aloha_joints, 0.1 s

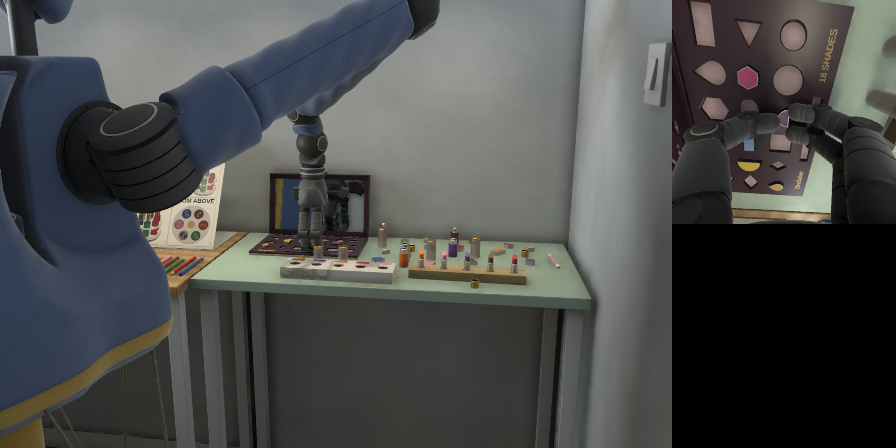R joints 118 22 -127 107 -59 18 -31, 739 -86 13, 0 -1 -100, -93 -37 0, 7, tips 0 -16 158, 15 14 160, -15 13 160. Torso joints 489. Base. Camera -599 -966 459, 83 51 -24, 52 -86 -1
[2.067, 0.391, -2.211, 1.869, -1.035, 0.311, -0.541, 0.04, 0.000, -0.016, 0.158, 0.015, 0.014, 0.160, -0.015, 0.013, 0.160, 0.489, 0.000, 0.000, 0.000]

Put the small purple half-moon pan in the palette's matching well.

[2.067, 0.391, -2.211, 1.869, -1.035, 0.312, -0.542, 0.00, 0.000, -0.012, 0.156, 0.015, 0.011, 0.158, -0.015, 0.010, 0.159, 0.488, 0.000, 0.000, 0.000]
